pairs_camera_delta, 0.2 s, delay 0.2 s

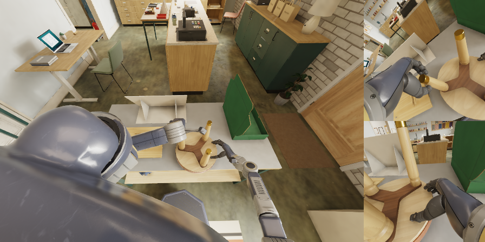R 206 190 790, -68 24 70, 16 -88 45, 86, tips 25 -3 125, 21 98 126, 4 98 125, -13 99 122, -28 99 105. L -3 65 654, 1 58 82, -2 82 -58, 33, tips 15 -23 124, 23 -70 125, 6 -70 126, -10 -40 66, -21 -39 60. Base. Head 32 54. Camera 829, -1 -58 -82

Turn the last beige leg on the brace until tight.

R: position x=-2 y=+6 z=+5 rotation rx=+0.6 ry=+0.4 rz=-0.5 grip=+1 thumb thumb_x=-10 thumb_y=-1 thumb_z=+0 index index_x=+0 index_y=-1 index_z=+0 middle middle_x=+0 middle_y=+0 middle_z=+0 ring ring_x=+0 ring_y=-1 ring_z=+0 little little_x=+0 little_y=+0 little_z=+0 | L: position x=+0 y=+1 z=+1 rotation rx=-0.3 ry=+0.7 rz=+1.3 grip=-11 thumb thumb_x=+0 thumb_y=-5 thumb_z=+0 index index_x=+0 index_y=+4 index_z=+0 middle middle_x=+0 middle_y=+7 middle_z=+0 ring ring_x=+0 ring_y=+0 ring_z=+0 little little_x=+0 little_y=+0 little_z=+0 | base forward=+0 left=+0 turn_left=+0.0 | head pan=-0.1 tilt=+0.0
